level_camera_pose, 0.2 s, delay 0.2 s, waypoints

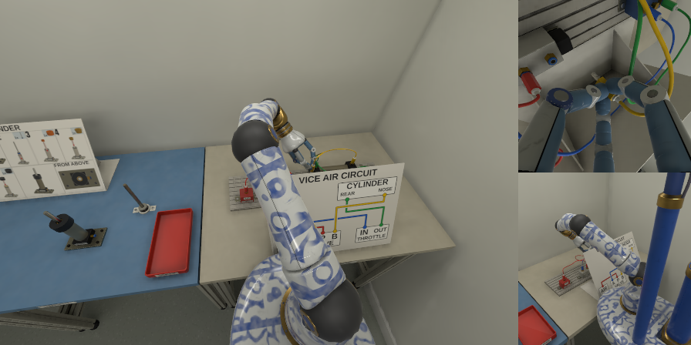R 187 575 518, 61 68 -41, 57 -74 -37, 1, tips 0 -3 144, 10 4 146, -11 4 145. Base. Head -8 50. Camera 736, 0 77 64, 100 0 0
R547644379561568459557426463001t500500500i500500500m500500500 B500500500 E500500

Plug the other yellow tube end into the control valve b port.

R546645379561568459557426463001t500509494i481491488m519492488
